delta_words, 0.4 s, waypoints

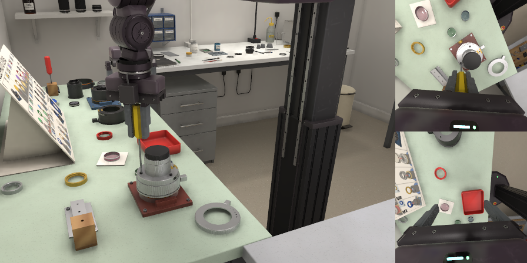R -186 296 985, 0 100 0, 91 0 41, 110. L -122 300 682, 0 100 0, 97 0 -25, 20. Base. Camera 471, 0 40 92, 100 -1 0

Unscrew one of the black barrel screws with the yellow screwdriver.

R right 0 tipaway 0 L left 1 down 4 ccw 43 close 20 B500500500
